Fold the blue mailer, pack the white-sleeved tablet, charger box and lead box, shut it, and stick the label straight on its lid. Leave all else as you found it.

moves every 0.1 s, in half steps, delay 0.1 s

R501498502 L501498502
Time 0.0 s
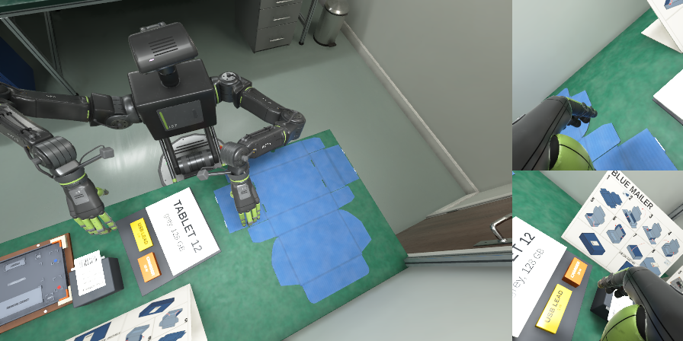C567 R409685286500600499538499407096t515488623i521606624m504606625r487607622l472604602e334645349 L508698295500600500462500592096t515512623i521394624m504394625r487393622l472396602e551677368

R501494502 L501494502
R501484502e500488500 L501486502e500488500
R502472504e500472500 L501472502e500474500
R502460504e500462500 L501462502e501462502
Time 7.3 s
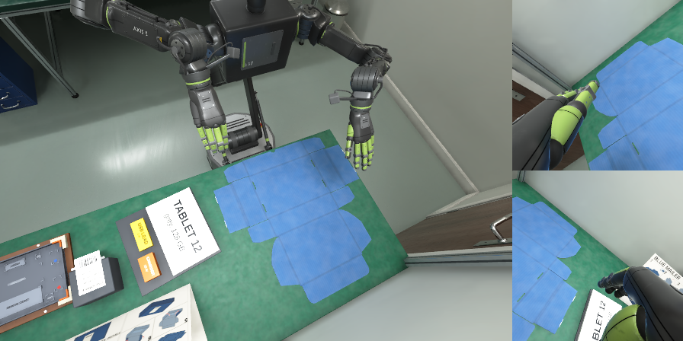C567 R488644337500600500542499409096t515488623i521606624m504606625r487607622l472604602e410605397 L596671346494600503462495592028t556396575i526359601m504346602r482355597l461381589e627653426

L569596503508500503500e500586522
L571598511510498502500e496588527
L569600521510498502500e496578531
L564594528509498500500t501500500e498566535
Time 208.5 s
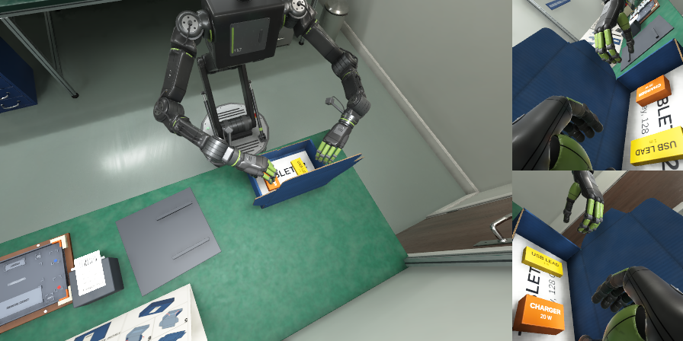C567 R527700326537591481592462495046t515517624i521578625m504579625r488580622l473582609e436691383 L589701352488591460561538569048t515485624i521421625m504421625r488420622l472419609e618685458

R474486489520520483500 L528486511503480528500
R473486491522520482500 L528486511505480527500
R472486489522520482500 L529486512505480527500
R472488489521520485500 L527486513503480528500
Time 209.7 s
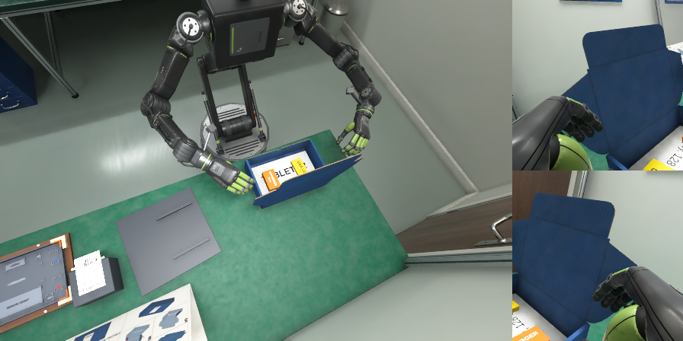C567 R510692319567574500556449435050t515515624i521579625m504579625r488580622l473582609e422696391 L606693359453574452493551586050t515486625i521421626m504421625r488420622l472419609e623689475

R479488486520518486500 L523488506505482527500
R483488484520520486500 L523486502505482527500
R487488484520520483500 L521488498503480528500
R488486481522520482500 L519488497503480528500
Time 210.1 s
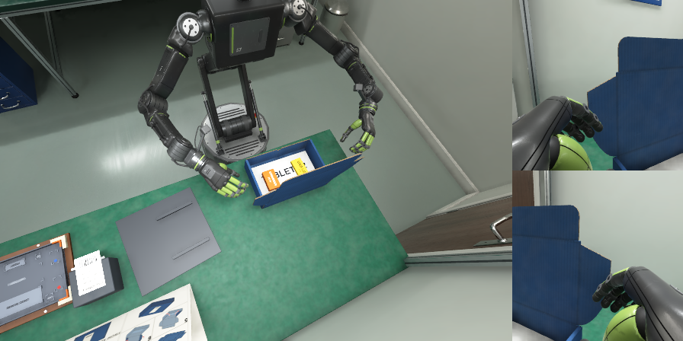C567 R506689316576565501539455420050t515515624i521579625m504579625r488580622l473582609e419696393 L612690360445564447470544584050t515486625i521421626m504421625r488420622l472419609e624689479

R492486475522520482500 L519488493503480528500
R497486472522520482500 L517486489503480528500e504490500
R502488470522522482500 L515488486503480528500
R506488468523522484500 L516486483502480526500
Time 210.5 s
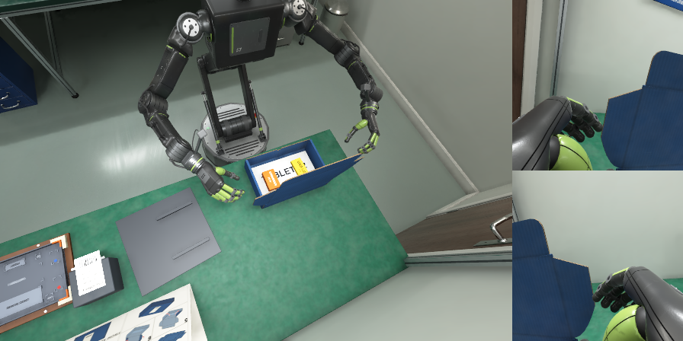C567 R505686310585553499520466408050t515515624i521579625m504579625r488580622l473582609e420696392 L616687358441553439448533579050t515486625i521421626m504421625r488420622l472419609e625688480

R507486470520520483500 L515486481503480528500
R504486469520520483500 L513486482503480528500
R504488469522520482500 L513486482503480528500
R507486470520520483500 L513486482503480528500
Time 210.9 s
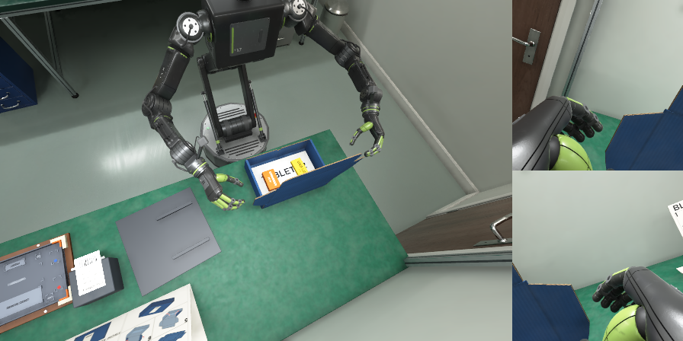C567 R507683302590542493502481402050t515515624i521579625m504579625r488580622l473582609e424696390 L619684353441542431431519570050t515486625i521421626m504421625r488420622l472419609e625688477

R507486470521520485500 L512486480503480528500
R505488470521520485500e525492487 L513488482505482527500
R503490483512512489500 L508492489502488517500
hold
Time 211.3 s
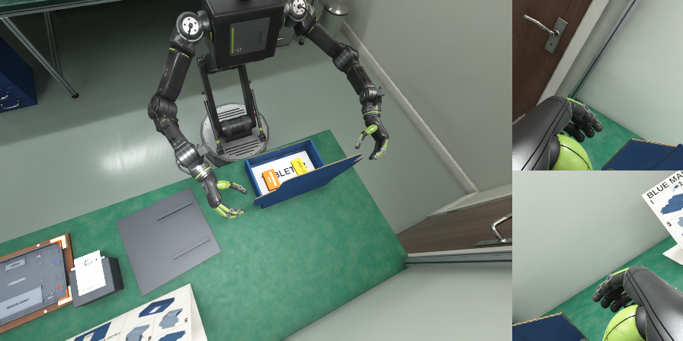C567 R508681295594532486486498401050t515515624i521579625m504579625r488580622l473582609e430695387 L623681348444532423420501559050t515486625i521421626m504421625r488420622l472419609e622689472

hold
hold
hold
R520498508500496500500 L480498488500506500500
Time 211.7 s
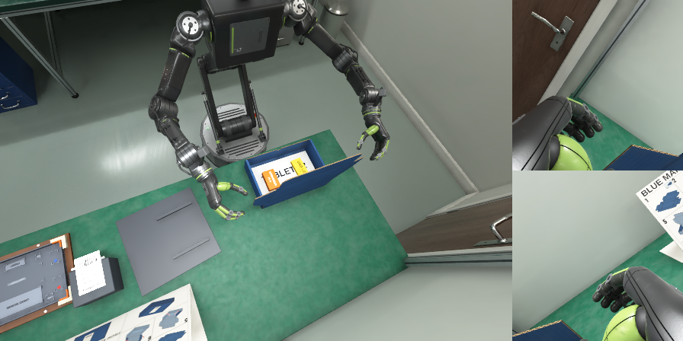C567 R508680294594531485484500401050t515515624i521579625m504579625r488580622l473582609e430695387 L623681348445530422418500558050t515486625i521421626m504421625r488420622l472419609e622690472

R540498513500490500500 L464498473500510500500
R548498516500488500500 L459498467500510500500
R547500517500488500500 L458498470500510500500
R547498517500488500500 L459496472500512500500
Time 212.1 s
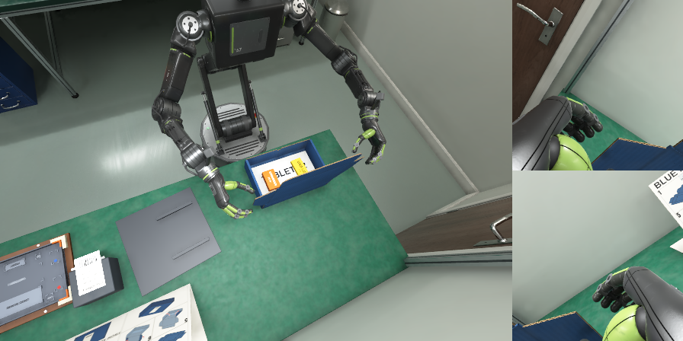C567 R516680296595531490490500401050t515515624i521579625m504579625r488580622l473582609e434695386 L617681343441530426422500562050t515486625i521421626m504421625r488420622l472418609e620690467

R542496517500490500500 L461496473499510498500
R526496511498494501500 L477498485499506498500
L492498497500502500500
R500496504
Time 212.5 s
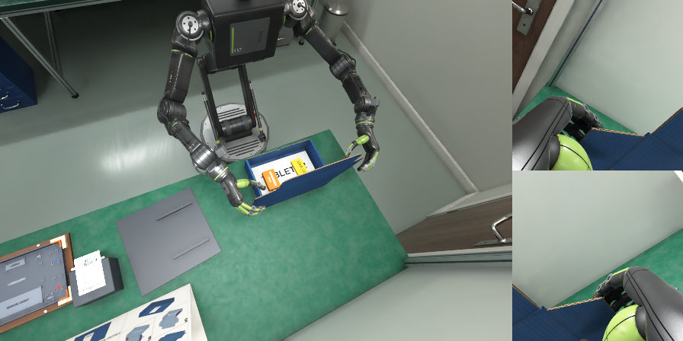C567 R524680299595531497497500400050t515515624i521579625m504579625r488580622l473582609e439695384 L609682337435531430426500568050t515486625i521421626m504421625r488420622l472418609e617689460

L499496503
hold
R498498501
Rt500505500i500495500m500495500r500495500l500496500 Lt500495500i500505500m500505500r500505500l500504500
hold
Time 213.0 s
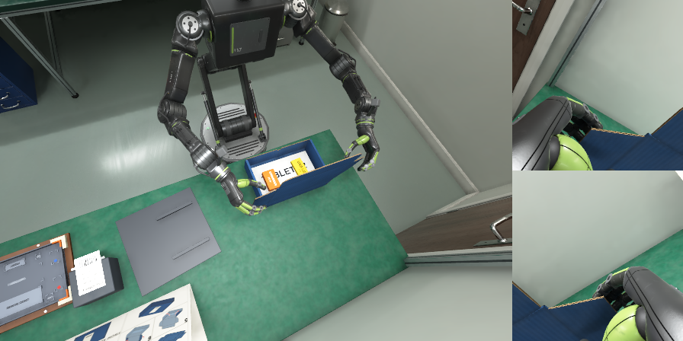C567 R524680299595531497497500400050t515515624i521579625m504579625r488580622l473582609e439695384 L609681337435531430426500568049t515485625i521421626m504421625r488421622l472419609e617689460

Ri500495500m500495500r500495500l500496500 Lt500495500i500505500r500505500l500504500
Rt500504500i500495500m500495500r500494500l500496500 Lt500496500i500506500m500505500r500506500l500504500
Rt500504500i500495500m500495500r500494500l500496500 Lt500496500i500506500r500506500l500504500
Ri500495500m500495500r500494500l500496500 Lt500496500i500506500m500504500r500506500l500504500
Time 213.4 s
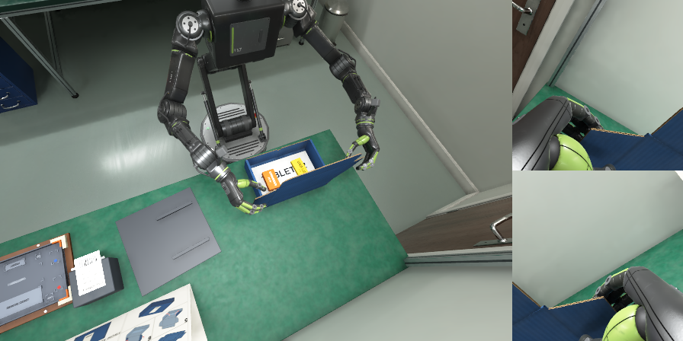C567 R524680299595531497497500400037t515520624i521572625m504572625r488572622l473577609e439695384 L609681337435531430426500568036t515480625i521429626m504428625r488428622l472424609e617689460

Rt499504500i500495500m500495500r500494500l500496500 Lt500495500i500506500m500504500r500506500l500504500
Rt499504500i500495500m500495500r500494500l500496500 Lt500495500i500506500m500504500r500506500l500505500
Rt500504500i500495500m500495500r500494500l500496500 Lt500495500i500506500m500504500r500506500l500505500
Rt500504500i500495500m500495500r500494500l500495500 Lt500495500i500506500m500505500r500506500l500505500
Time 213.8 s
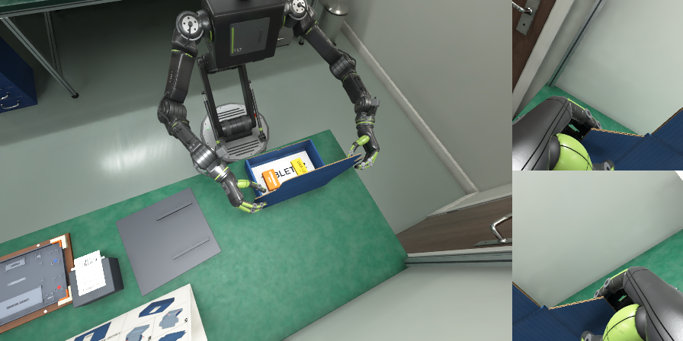C567 R524680299595531497497500400026t515525624i521566625m504566625r488565622l473572609e439695384 L609681337435531430426500568025t515474625i521436626m504433625r488436622l472430609e617689460

Rt500505500i500495500m500495500r500494500l500495500 Lt500495500i500506500m500504500r500506500l500505500
Rt500505500i500495500m500495500r500494499l500495500 Lt500495500i500506500m500505500r500506500l500506500
Rt500505500i500495500m500495500r500494499l500495500 Lt500495500i500506500m500505500r500506499l500506500
Rt500505500i500495500m500495500r500494500l500494500 Lt500495500i500506500m500505500r500506499l500506500
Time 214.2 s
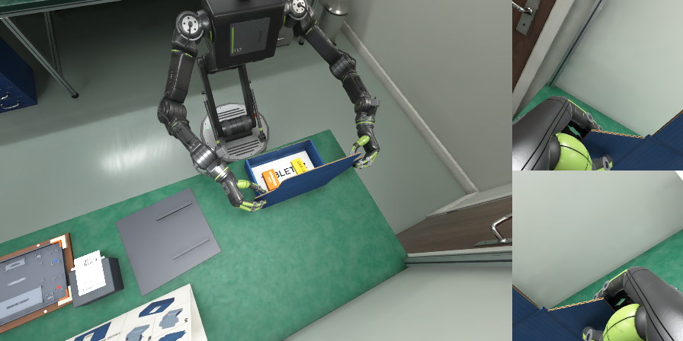C567 R524680299595531497497500400015t515530624i521560626m504560625r488558622l473566609e439695384 L609681337435531430426500568013t515468625i521443626m504438625r487442622l472436610e617689460

Rt500505500i500494500m500495500l500494500 Lt500495499i500506499m500505500r500506500l500506500
Rt500500499i500494500m500495500r500496500l500494500 Lt500494499m500505500r500501500l500506500
Ri500494500m500495500r500500499l500498500 Lt500499500m500505500r500499500l500506500
Rt501510497i500496498m500499499r500498499l500498499 Li501500500m500505500l500501499
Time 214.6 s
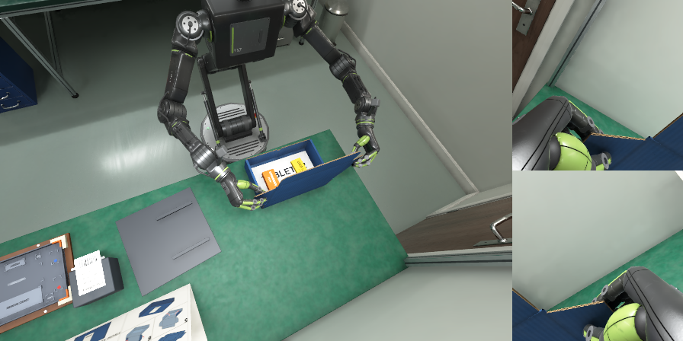C567 R524680299595531497497500400007t515532624i521554626m504554625r488553622l472559610e439695384 L609681337435531430427500568003t515465625i521449625m504444625r487446622l472443610e617689460

Rt503527491i499489494m500496497r500496498l500498499 Lt500497499m500499500r500501499l501502499
Rt505539482i499483490m501493495 Lt501481494i499508497m500502498r500503499l501503499
Rt505539479i499483490m501491495r501494497 Lt504467485i498517492m500506496r501504498l501502499
Ri499481490m501490495r501493497l501497499 Lt506460477i497523487m501510494r501506498l501503499
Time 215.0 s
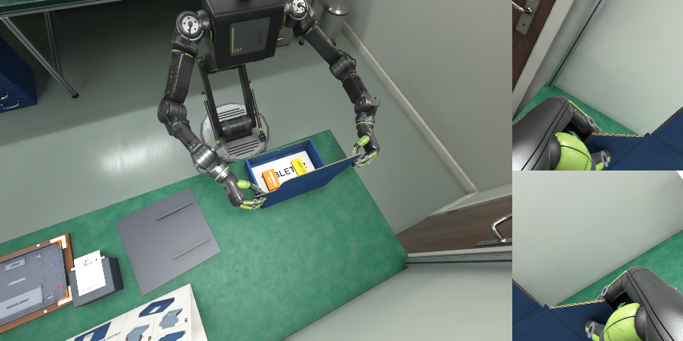C567 R525680299595531497498499400000t515538623i519550624m504552624r487554622l472559609e439695384 L609681337435531430427500568000t515462624i521449626m504447624r487446622l472445609e617689460

Ri500480489 Lt505462478i498524487
Li498525487m501510495
Lr501506497
hold
Lt505463478
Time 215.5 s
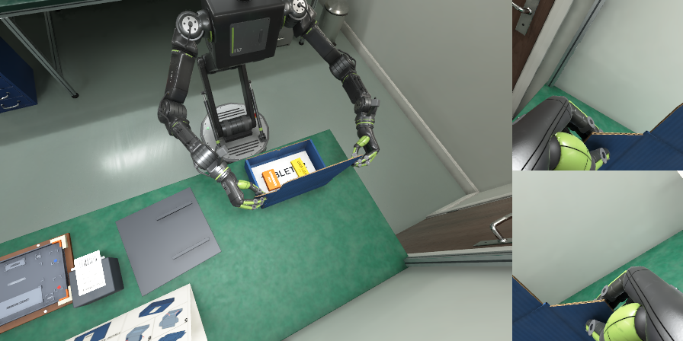C567 R525680299595531498498499400000t515539623i521550624m505552624r487553621l472557609e439695384 L609681337435531430427500568000t516460624i521449626m505448624r488447621l473445609e617689460

R495498507502508499500 L496498506503492501500
R496498518502522499500 L490498512503478501500
R497498529501534502500 L486498516500466500500
R498498532501538502500 L481498516500462500500
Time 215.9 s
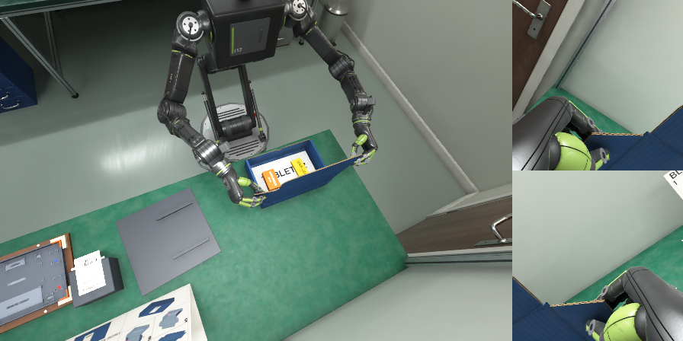C567 R524680301594531487487499401000t515539623i521550624m505552624r487553622l472557609e438697386 L608681338443531424420500560000t515460624i521449625m505448624r488447621l472445609e617691461

R503498528502538499500 L480498514503462501500
R506498526502538499500 L480498510503462501500e459536476
R509496527503536501500 L478498509503462501500e456530471
R511496526501536502500 L476498510503462501500e452526464
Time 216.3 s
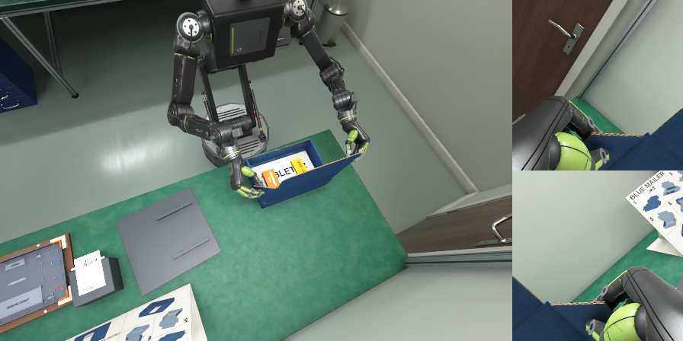C567 R524680306586532461458499409000t515539623i521551624m505552624r487553621l473557608e444706391 L606681340467532411406500535000t515460624i521449625m505448624r488447621l472444609e609701460

R515496526501538502500 L474498506503462501500e448520459
R520496526503536501500 L471498506503462501500e445512454
R522496525502536499500e561500505 L468498503504462503500e443504450
R524496526500536500500e548486493 L467498501503462501500
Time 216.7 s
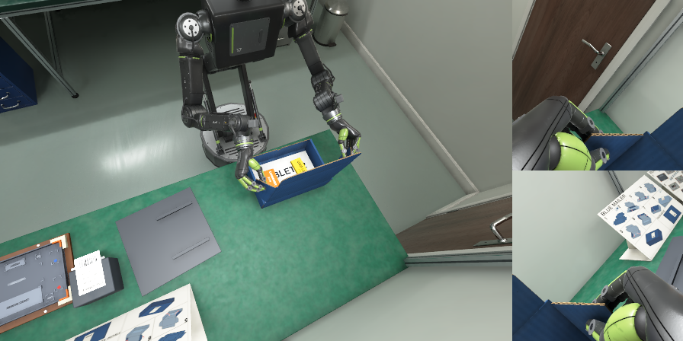C567 R525681309571534438434500425000t515539623i521551624m505552624r487552621l473556608e457711395 L602681342495533406400500506000t515460624i521449626m505448624r488447621l472445609e599706452

R529496526500536500500e543474483 L465500498501462502500
R531498525499536498500e544466480 L462500497500464500500
R526498520499528498500e538470483 L467500497500472500500
R518496513500512500500e522482491
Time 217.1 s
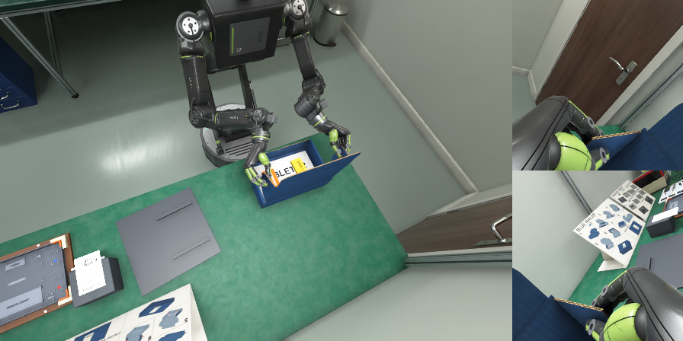C567 R528681313551533420416500446000t516539623i521551624m505551624r487550621l473556608e466706392 L598681342522532408403500477000t515460623i521448626m505448624r488448621l473447608e587705442

L487498497501498502500
Lt505464479i498526486r500504498
hold
hold
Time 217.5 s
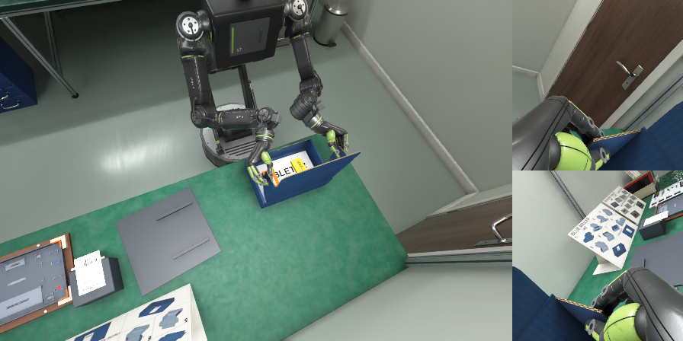C567 R529681313547533418414500450000t516539623i521551624m505551624r488550620l473556608e468704391 L597681342526532409404499473000t516460624i521448626m505448624r487448621l473447608e584705440

R507502523496500497500t503531484i499483492m499492496r501497499l500501501 L481506512496500497500t504468483i498522489m499508496r501503499
R505510540490504494500t502528486i499485493m499493496r501498499 L472512523492498497500t504472486i498520491m499507497
R502516544487502493500t502525488i499487494m500494497 L470518529489498496500t503474488i498518492m500506498l500499500
R498520541487498493500t502523490m501495498r500499500l500499500 L472522530487500496500t503476489i498517492m501505498r500502499
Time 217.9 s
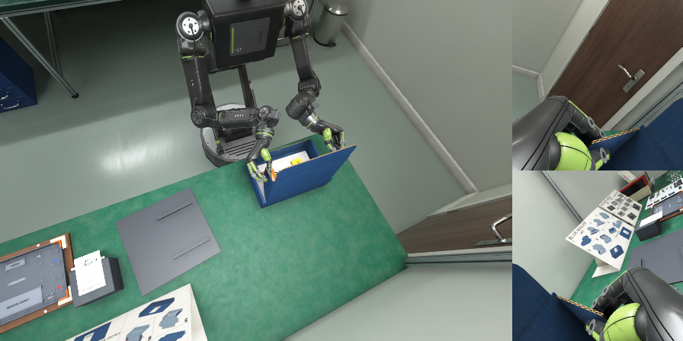C567 R528682317546526415412500453000t515539623i519552624m503551624r488550621l473557609e468707393 L594683346529527408405500470000t516460624i522448626m503448624r488448621l473447608e583707441

R498524539490496494500t502522491i501487495m501495498 L476524528487504496500t502477490
R497526538490496494500t502521491e474526520 L478524527489504496500t501478490i497515493r500501500
R496530536490496494500t502520492i502486494e470524520 L480528526489504496500t501479491m500504498l499499500
R494532532490494494500t501519492r500498499 L481530525489506496500t500479491
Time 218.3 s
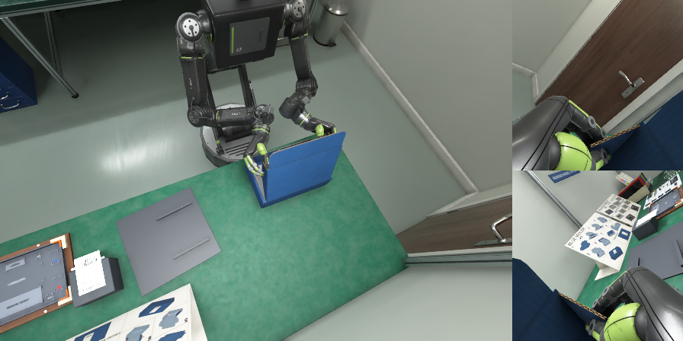C567 R526686325547515413412500453000t515540623i519553625m504553625r488551621l473556609e463713398 L591687353530516406405499469000t517461624i525448626m504448625r488449621l473446608e582714448

R494534532491494496500t500518492i500485493 L482532522489506496500i494514494e511520535
R493536530491494496500i498488495 L484534522488506495500t498479491
R494538528490494494500i498487494 L486536521488506495500t499480492i495516493
R494536523490494494500i500486494 L489534519489506496500i500519492
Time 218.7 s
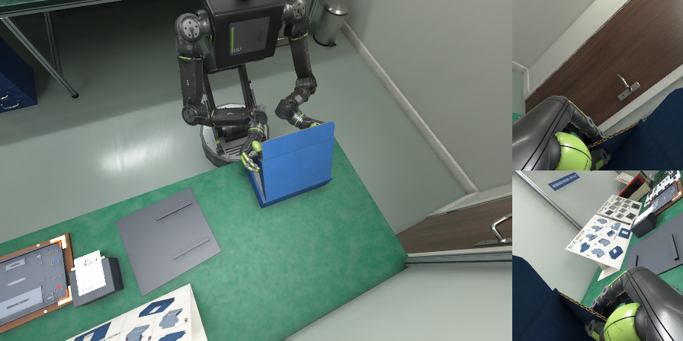C567 R523692331549504413413500451000t516539624i520552625m504552625r488550621l473556609e456718403 L588693358528504404404500472000t516460624i519447626m504447625r488448621l472445608e584719456

R500524513 L492524511t501481492r500502499
R505512506500496500500
hold
hold
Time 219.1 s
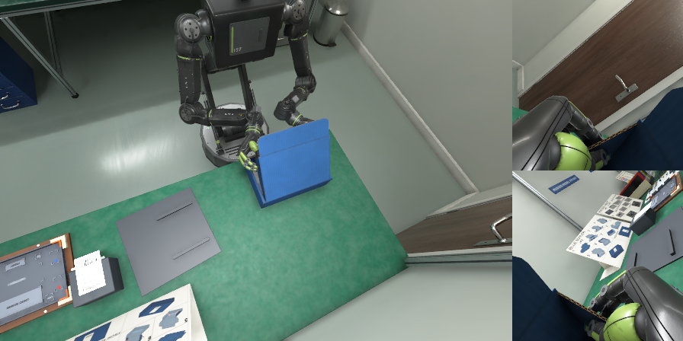C567 R522695333551499414414500449000t516539624i523552625m504552625r487550621l473556609e452721406 L588696361527499404404500473000t516461624i518448626m504447625r487449621l472445608e585721461

Rt499514495i498491496m500496498r500499500 Lt501477490i501521490m500506497
Rt499505498i499497499m500499499 Lt503465481i500527485m501509495r501503499l501500500
Rt500499500i500501500m500501500r500501500l500501500 Lt503464479i499528484m501510494
Rt500497500i501503500m500503500r500504500l500504500 Lt503462479i498528485
Rt500495500i501505500m500505500r500505500l500506500 Lm500510495r500503499
Rt499483500i500515499m500517500r500519500l500516500 Li497527486
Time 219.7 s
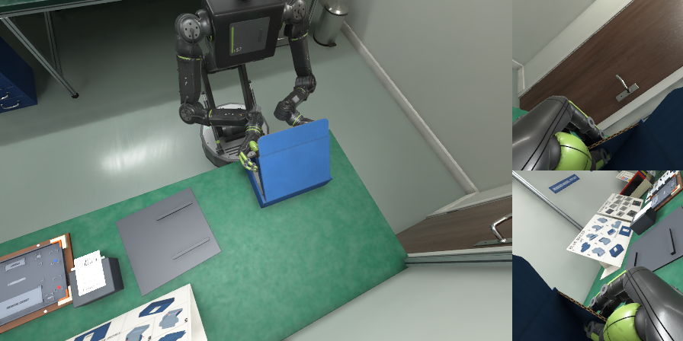C567 R522696333551499414414500449002t517537624i523555625m504554625r487552621l473557609e451721406 L588696361527499404404499473000t517460624i521449626m505448624r488449621l473445608e585721461

Rt499481500i499523499m500524499r499523501l498518501
Ri499525498m501522498r500520500l499515500
Ri498511500m500511500r501512499l500509500
R498498501i499501501m500501501r501504499
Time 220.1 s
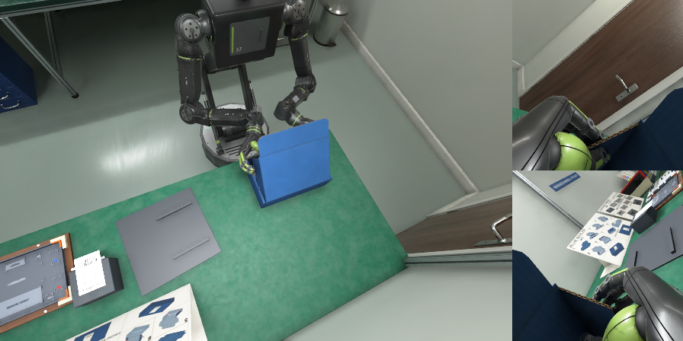C567 R523696333552500414414500448043t516519624i523577624m504577624r487574622l471576610e452721406 L588696361527499404404500473000t517460624i521448626m503448625r487449621l473445608e585721461

Ri499496501
Rt500499501r500499500 Lt501463479i497528485r501504498
R496498505m500499500
R486498525
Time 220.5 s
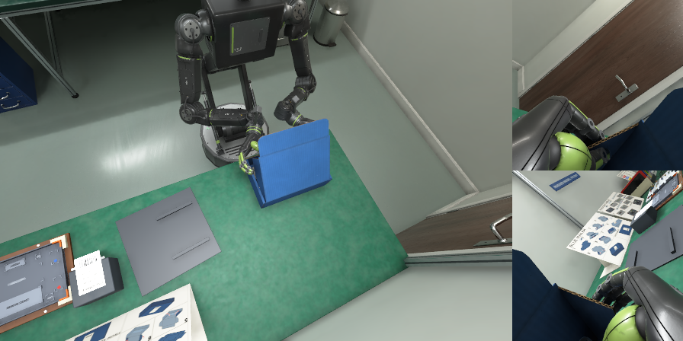C567 R523696333552500414414500448046t515516624i521578625m504578625r488578621l472580610e452721406 L588696361527499404404500473000t516460624i521448626m503448625r487449621l473445608e585721461

R473500548e472510516
R466500553499500503500e462510517
R462498544501496506500e455504514
R454492519501490515500e434490502
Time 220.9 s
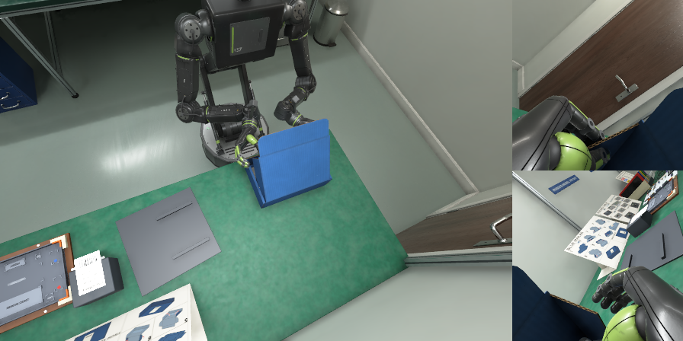C567 R518696341552501414414499448047t515516625i521578625m504578625r488578621l472580610e446723409 L588696361527499404404500473000t516460624i521448626m503448625r488449621l473445608e585722461

R446486496501484524500e414472490
R446482482503482528500e410460483 L494504496
R453476479504480529500e414450481
R468466481502480530500e429444475
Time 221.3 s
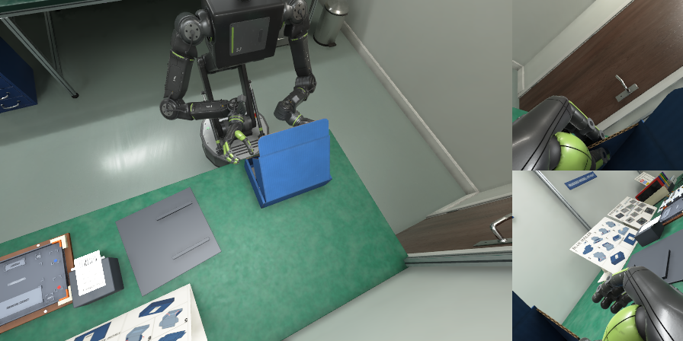C567 R507694342559511420421487440047t515516625i521578625m504578625r488578621l472580610e429718408 L588696361527499404404500473000t516460624i521448626m503448625r488449621l473445608e585722461

R481456480502480530500
R494450479502480530500
R504444478503480532500 Lt500463480m502510494r500503499
R510442479503480532500
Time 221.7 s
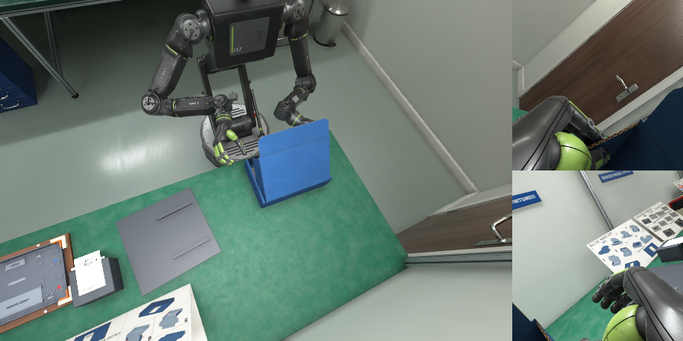C567 R503686337567527431437471428047t515516625i521578625m504578625r488578621l472580610e416705401 L588696361527499404404500473000t516460624i521448626m503448625r488449621l473445608e585721461

R510440479502480530500e485436463
R509440478502480530500e488432463
R510442479502480530500
R511442481502480530500
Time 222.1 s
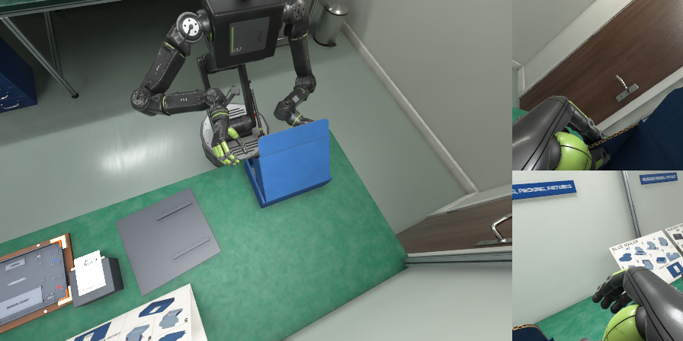C567 R506674333568545442457460419047t515516625i521578625m504578625r488578621l472580610e414692393 L588696361527499404404500473000t516460624i521448626m507448625r487449621l473445608e585721461

R513444482502480530500
R523450488504480529500
R534458496503480532500
R547470505503480532500
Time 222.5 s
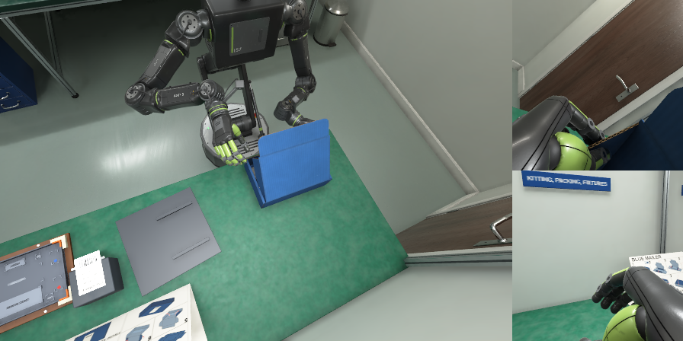C567 R509663329563562453480454413047t515516625i521578625m504578625r488578621l472580610e416680386 L588696361527500404404500473000t516460624i521448626m507448625r487449621l473445608e585722461

R560478512502480530500
R567484517502480530500e560462467
R568488519502480530500
R568488519502480530500
